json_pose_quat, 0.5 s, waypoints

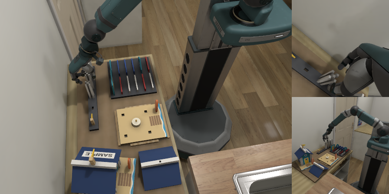R 125 -669 1008, 5 17 -98, -2 -98 -17, 24, tips 15 20 125, 15 74 125, 6 44 74. Base. Camera 733 -542 1741, -54 11 -83, 19 98 1
{"arm": {"position": [0.125, -0.669, 1.008], "rotation": [0.088, -0.996, 0.011, -0.025], "gripper": 0.024, "thumb": [0.015, 0.020, 0.125], "index": [0.015, 0.074, 0.125], "middle": [0.006, 0.044, 0.074]}, "base": [0.000, 0.000, 0.000]}

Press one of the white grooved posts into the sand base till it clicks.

{"arm": {"position": [0.125, -0.670, 0.983], "middle": [0.006, 0.044, 0.075]}}
